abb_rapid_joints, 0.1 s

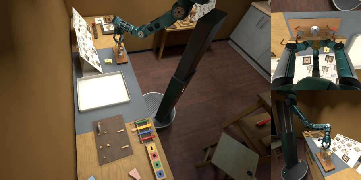R joints -13 39 58 -36 -87 -106, 603 63 995, -1 4 -100, -47 88 4, 24, tips 0 -20 152, 18 10 152, -17 10 152. Torso joints 839. Base. Camera -311 870 1863, 36 -45 -82, -73 -68 6
MoveAbsJ [-13.3,39.0,58.4,-36.1,-86.7,-106.0], vmax, fine, tool0;
g_MoveTo 23.9;
Set_thumb [0.0,-19.9,151.5];
Set_index [18.0,10.4,152.4];
Set_middle [-17.4,10.0,151.7];
Set_torso [839.0];
Set_base [0.0,0.0,0.0];

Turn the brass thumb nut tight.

MoveAbsJ [-12.2,46.4,44.7,-34.2,-97.3,-80.9], vmax, fine, tool0;
g_MoveTo 9.1;
Set_thumb [0.0,-13.2,148.7];
Set_index [6.0,3.4,147.3];
Set_middle [-7.6,4.1,146.7];
